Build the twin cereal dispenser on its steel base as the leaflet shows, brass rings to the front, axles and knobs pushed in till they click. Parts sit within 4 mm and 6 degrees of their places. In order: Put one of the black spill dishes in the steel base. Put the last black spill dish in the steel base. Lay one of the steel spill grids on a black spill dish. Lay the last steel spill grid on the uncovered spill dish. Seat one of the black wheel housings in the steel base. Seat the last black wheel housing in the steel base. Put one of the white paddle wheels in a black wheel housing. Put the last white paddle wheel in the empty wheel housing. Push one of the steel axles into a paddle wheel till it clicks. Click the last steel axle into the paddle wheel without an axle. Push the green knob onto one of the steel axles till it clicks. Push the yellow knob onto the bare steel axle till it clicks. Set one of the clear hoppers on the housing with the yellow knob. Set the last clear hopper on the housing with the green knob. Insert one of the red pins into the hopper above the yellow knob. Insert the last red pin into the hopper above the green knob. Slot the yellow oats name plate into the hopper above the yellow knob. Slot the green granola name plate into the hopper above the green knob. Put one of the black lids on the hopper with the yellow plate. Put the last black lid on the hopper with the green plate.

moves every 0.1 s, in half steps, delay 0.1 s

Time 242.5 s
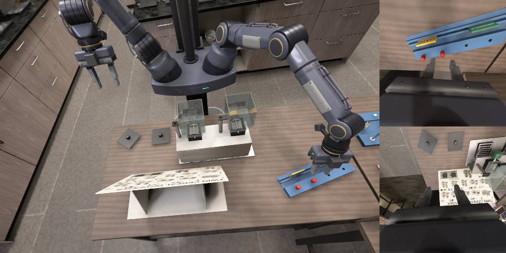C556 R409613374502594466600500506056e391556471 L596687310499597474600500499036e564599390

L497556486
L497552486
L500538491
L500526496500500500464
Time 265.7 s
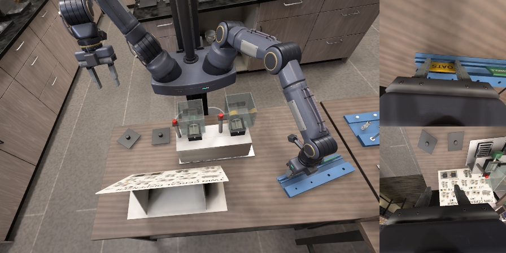C556 R409613374502594466600500506056e391555470 L582705318500600500595500532059e561611385

hold
hold
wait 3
L499482503
L499464503
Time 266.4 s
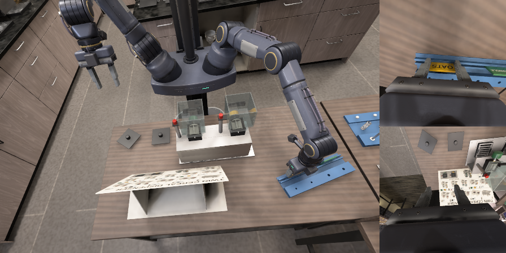C556 R409613374502594466600500506056e391555470 L582704318500600500595500533059e561610386

L498454501
L498452505
L492446524500500504500
L482436549500500509500
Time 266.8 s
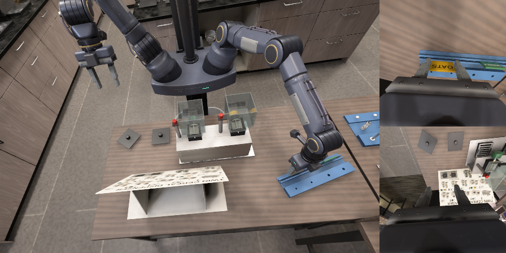C556 R409613374502594466600500506056e391555470 L582695319500600500595500533059e561605387

L469430578499500512500
L461434597499502516500
L456438609500502518500
L454438614500504518500
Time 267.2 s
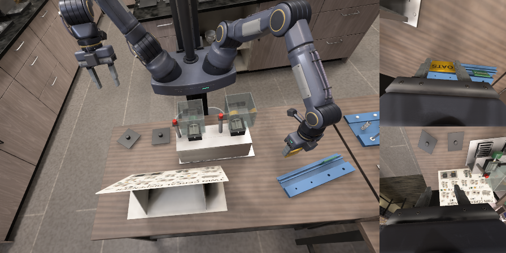C556 R409613374502594466600500506056e391555470 L575682335491600498594509532059e563585398

L451436613500506513500
L451436609500508509500
L447434604502514504500
L442428600502518499500
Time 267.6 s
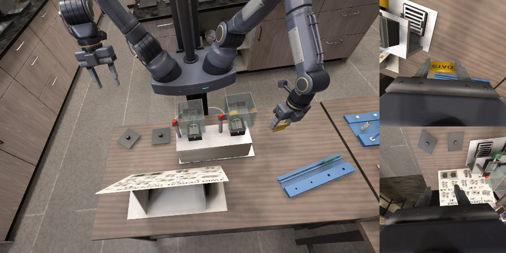C556 R409613374502594466600500506056e391555470 L564667360483599498595517526059e563562423

L437424594502520495500
L430424584502522490500
L416424566504524489500
L407428546503522487500
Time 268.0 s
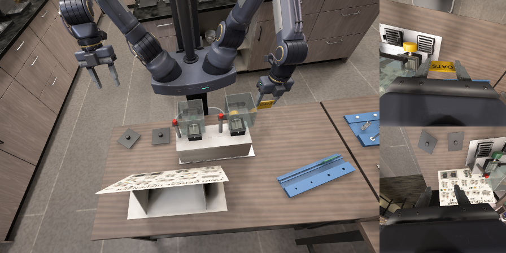C556 R409613374502594466600500506056e391555470 L552654376488599501598512513059e559554439

L407442515501514488500
L411452491499506489500
L419462475498500492500
L435472472496498493500
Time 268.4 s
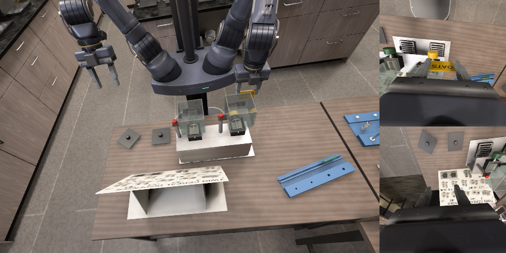C556 R409613374502594466600500506056e391555470 L533642378496600502600504505059e556551446

L458484478497498495500
L474490488498500496500
L489494496
hold
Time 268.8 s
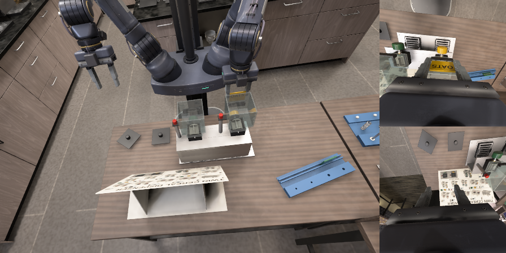C556 R409613374502594466600500506056e391555470 L524639374500600500600500506059e552551441

hold
L501500502
L500500500498500501500
L501504497496500506500
L503506496495500513500
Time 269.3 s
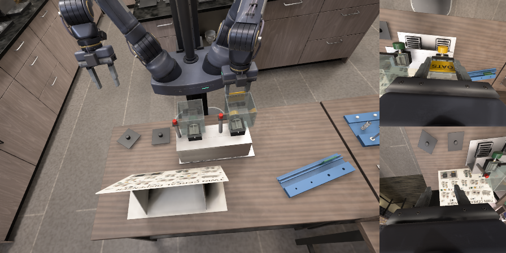C556 R409613374502594466600500506056e391555470 L524640373498600499600502505059e553551441

L503506496495498513500
L503504496495498509500
L502510499496500506500
L503514501
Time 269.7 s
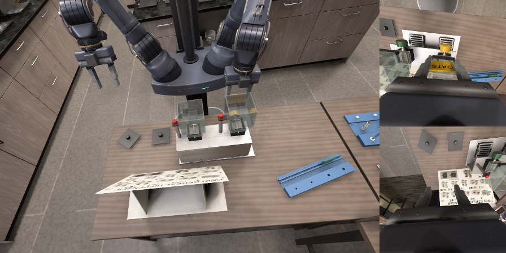C556 R409613374502594466600500506056e391555470 L525641372491600497599509506059e554551442

L505512502
L507504501501500497500
L504504500503500487500
L500508500505500479500
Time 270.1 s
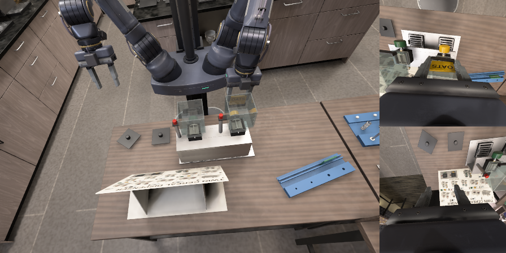C556 R409613374502594466600500506056e391555470 L526643372493600498600507506059e553551440

L495516503
L496518506502498495500
L499512507
L500504504500500500500
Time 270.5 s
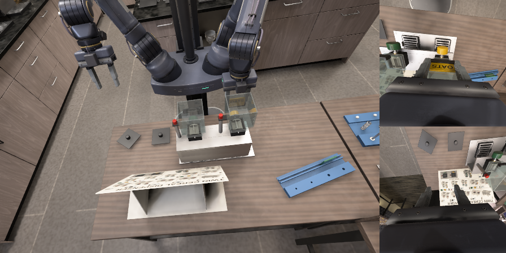C556 R409613374502594466600500506056e391555470 L525646372500600500600500506059e552552437

hold
hold
L501502502500500500513
L501500502
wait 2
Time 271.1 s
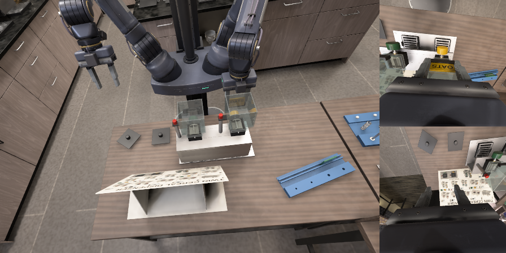C556 R409613374502594466600500506056e391555470 L525646372501600499600499506065e551552437

hold
hold
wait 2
L500472509
L500446518
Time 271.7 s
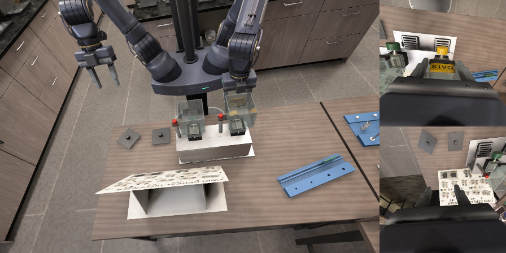C556 R409613374502594466600500506056e391555470 L525646372501600500600500506072e551552437

L502426521501500502500
L512422516499500503500
L546438489497500508500
L580460458495500513500
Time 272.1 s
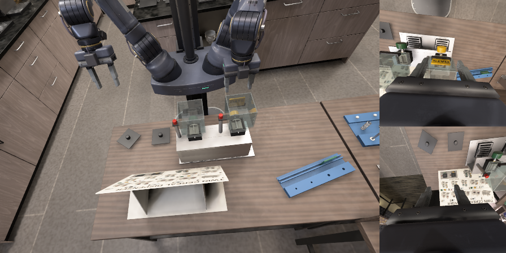C556 R409613374502594466600500506056e391555470 L526631375499600499600501506072e553550445

L600486442495500516500
L605502437496500515503
L608520438496498511500
L601536443498496505500
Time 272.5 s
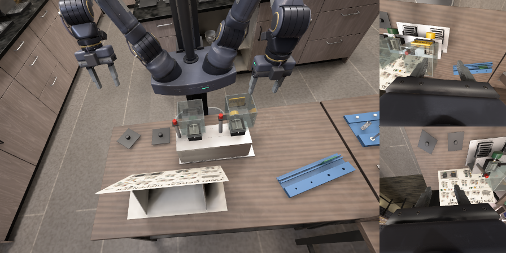C556 R409613374502594466600500506056e391555470 L547629363488599496599512506072e556552443

L597552448498494501500
L598564450501492497500
L595572453500488496500
L594574456500486496500
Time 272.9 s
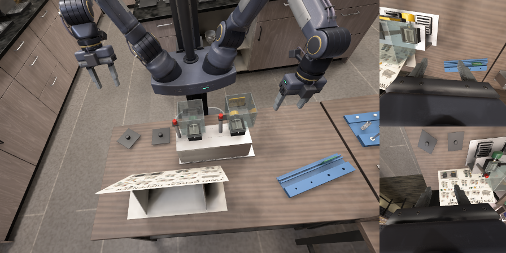C556 R409613374502594466600500506056e391555470 L570642350488599496598513512075e561560426

L592572461501482497500
L594574460503478496503
L593578463503478496500
L590582465502480495500
